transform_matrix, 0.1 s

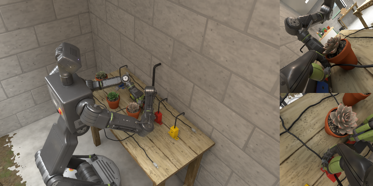R 490 -180 59, 14 -62 -77, -14 76 -63, 8, tips 16 35 125, 25 58 126, 7 59 126, -10 43 56, -22 42 51. L 487 -26 61, 8 -42 -90, 5 91 -42, 8, tips 14 -34 125, 24 -56 125, 7 -59 126, -10 -43 56, -22 -42 51. Base. Camera -262 -1043 1276, 45 61 -65, 81 -59 1
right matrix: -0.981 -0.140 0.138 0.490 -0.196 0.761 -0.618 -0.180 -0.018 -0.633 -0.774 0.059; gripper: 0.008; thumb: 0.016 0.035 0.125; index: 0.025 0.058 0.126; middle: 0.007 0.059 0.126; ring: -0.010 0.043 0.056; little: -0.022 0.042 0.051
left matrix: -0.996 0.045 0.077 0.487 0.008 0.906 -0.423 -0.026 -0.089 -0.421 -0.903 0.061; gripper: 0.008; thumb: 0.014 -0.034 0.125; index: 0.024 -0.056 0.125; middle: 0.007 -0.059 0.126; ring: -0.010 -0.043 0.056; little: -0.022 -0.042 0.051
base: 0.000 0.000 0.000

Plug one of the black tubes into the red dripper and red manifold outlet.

right matrix: -0.980 -0.138 0.142 0.496 -0.196 0.762 -0.617 -0.180 -0.023 -0.633 -0.774 0.059; gripper: 0.000; thumb: 0.017 0.056 0.117; index: 0.022 0.046 0.121; middle: 0.006 0.048 0.121; ring: -0.011 0.042 0.056
left matrix: -0.995 0.039 0.092 0.494 -0.003 0.907 -0.422 -0.027 -0.100 -0.420 -0.902 0.060; gripper: 0.000; thumb: 0.017 -0.056 0.117; index: 0.022 -0.046 0.121; middle: 0.005 -0.047 0.121; little: -0.021 -0.042 0.051
